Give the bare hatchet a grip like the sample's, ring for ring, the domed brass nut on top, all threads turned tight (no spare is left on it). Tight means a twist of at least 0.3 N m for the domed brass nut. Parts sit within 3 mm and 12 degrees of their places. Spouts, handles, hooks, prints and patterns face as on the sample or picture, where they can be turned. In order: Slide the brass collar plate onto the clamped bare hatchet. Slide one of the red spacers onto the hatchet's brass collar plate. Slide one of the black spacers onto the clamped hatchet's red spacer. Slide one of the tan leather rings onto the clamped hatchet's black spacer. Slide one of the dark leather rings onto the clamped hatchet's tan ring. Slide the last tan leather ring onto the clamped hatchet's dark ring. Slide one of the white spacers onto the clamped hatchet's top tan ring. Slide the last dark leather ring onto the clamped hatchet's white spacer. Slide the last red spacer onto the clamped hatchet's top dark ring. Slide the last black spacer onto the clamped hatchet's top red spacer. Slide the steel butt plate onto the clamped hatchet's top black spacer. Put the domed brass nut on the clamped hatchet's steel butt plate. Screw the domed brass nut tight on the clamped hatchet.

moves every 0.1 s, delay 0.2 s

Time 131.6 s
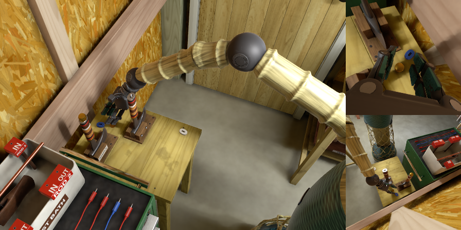C556 R432785446442577474459501591042e556671425

hold
R500508499
R500517499
R500522499
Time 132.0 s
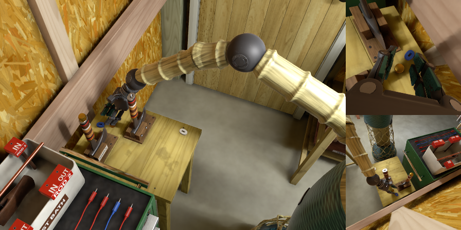C556 R432786445442577474459500591042e556672425

R500519500
R501512500
hold
R500500500
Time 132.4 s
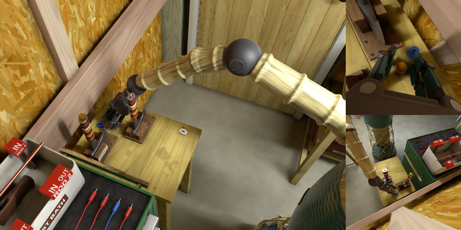C556 R432794445442577474459500591042e555678426

R500499500500500500480
hold
hold
R500500499
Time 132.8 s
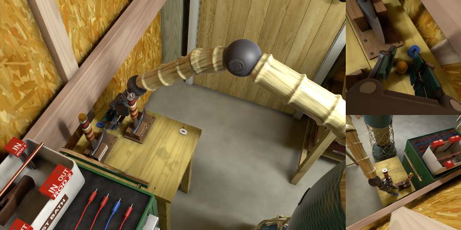C556 R432794445442577474459500591025e555678426

hold
R500500500500500500495
R500500500
hold
hold
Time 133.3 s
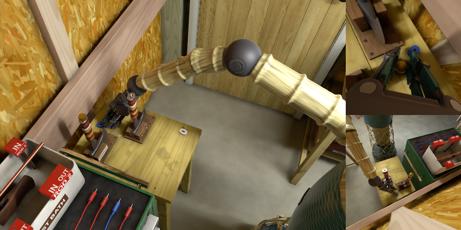C556 R432794445442577474459500591025e555678426

Re503500503
Re506504512
Re509505516
R500500500e510506517
Re511507517
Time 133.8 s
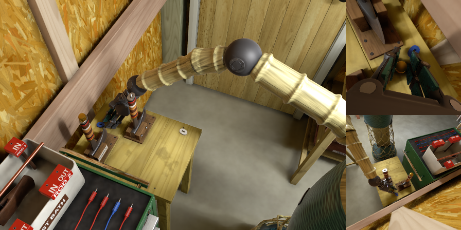C556 R432794445442577474459500591025e557679430

R499500499e511508517
Re511508516
R499499499500500501500e511508516
Re511509516
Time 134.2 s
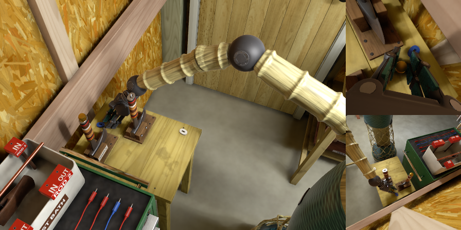C556 R432794445442578474459500591025e561683437

Re508509513
R500499500e508510513
Re508511513
R501494501e508505511
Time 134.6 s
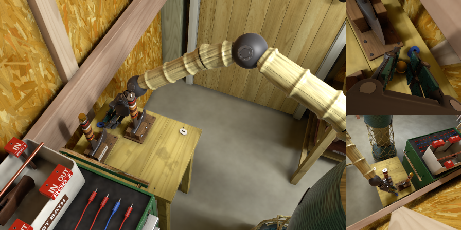C556 R431794445442577474459500591025e565686443

R502485502500501500500e507492506
R505472505500504500500
R509460509500508500500
R513453513500511500500
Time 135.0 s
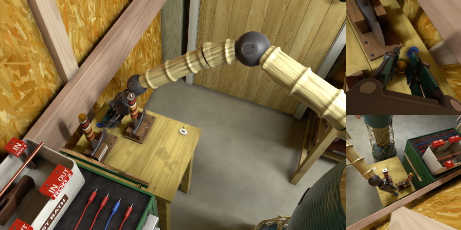C556 R432790446442577475461500592025e569683446

R515450515500512500500
R516450514500513499500
R516450512500515499500
R515449509500515499500
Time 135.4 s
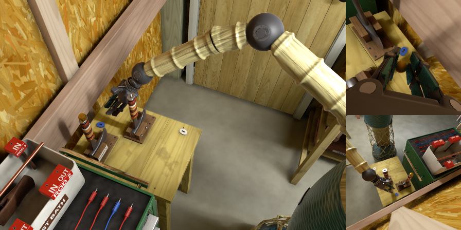C556 R438770452438577485477500597025e575659442

R515448506500515499500e510446468
R515448501500515499500
R514448495500515499500
R513450486500515499500
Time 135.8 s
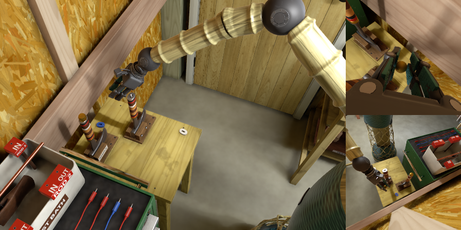C556 R445748455436577499500501600025e580635429

R513454477501514499500
R516463470501513499500
R519475465500512499500
R520487469500511499500
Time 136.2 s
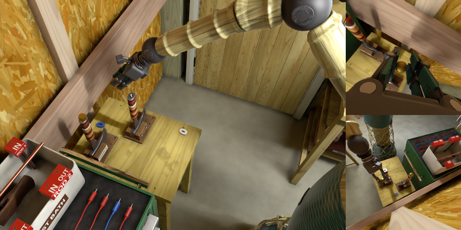C556 R451727448438577513521501598025e582615402

R519496479500509500500
R514501489500506500500
hold
hold
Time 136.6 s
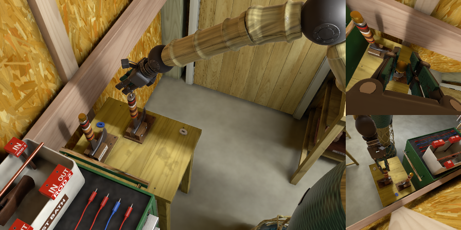C556 R460722436440577522535501593025e583607383

hold
hold
hold
R500502499
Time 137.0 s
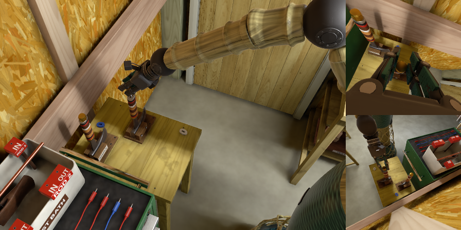C556 R460722436441577522536501593025e583607383

R500505499
R500507499
R501507500
R501508500
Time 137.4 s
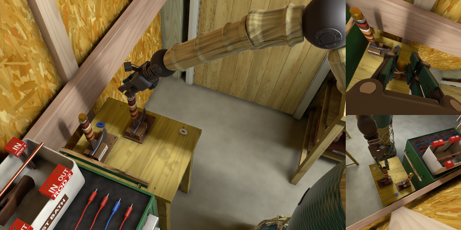C556 R460724436441577522536501593025e582608383

R500508499
hold
R500501499
hold
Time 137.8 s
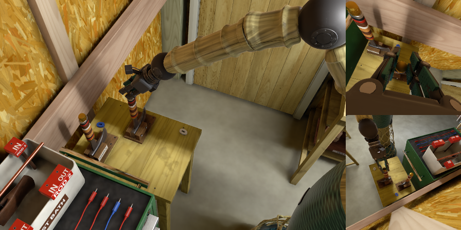C556 R460727436441577523536501593025e581609384

hold
R500501499500500499515
hold
hold
